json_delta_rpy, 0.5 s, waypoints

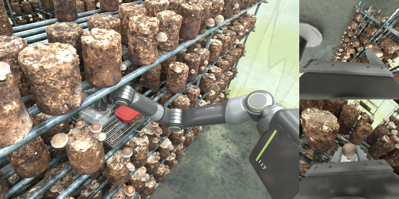R 764 -438 1318, 78 -47 -40, -25 -83 50, 44. L 638 246 1095, 15 -41 -90, 89 -35 30, 110. Camera 618 259 1850, -15 -77 -61, -99 14 7

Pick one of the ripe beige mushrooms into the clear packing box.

{"right": {"position": {"x": 2.2, "y": -40.6, "z": -41.2}, "rotation": {"roll": 5.2, "pitch": 12.8, "yaw": 13.0}, "grip": 0.37}, "left": {"position": {"x": 0.0, "y": -0.4, "z": 0.1}, "rotation": {"roll": 0.0, "pitch": -0.1, "yaw": 0.0}}}
